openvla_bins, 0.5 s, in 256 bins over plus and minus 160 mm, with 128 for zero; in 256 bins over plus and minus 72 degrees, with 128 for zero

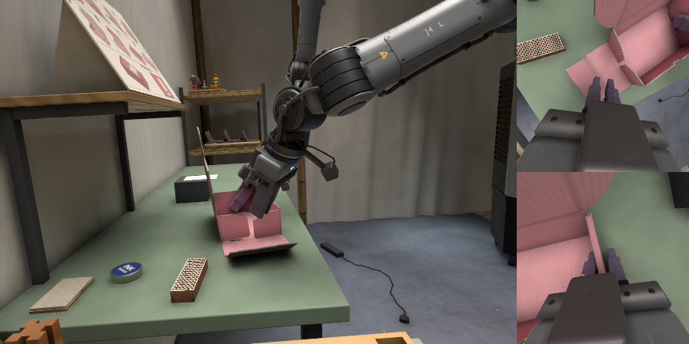R -69 95 894, -59 80 13, -13 -25 96, 22. L 4 70 593, -30 82 48, 50 -29 81, 13. Base. Camera 268, -6 -98 -17

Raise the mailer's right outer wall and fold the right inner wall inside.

128 128 128 128 128 128 60 138 167 84 146 85 77 34 128 128 128
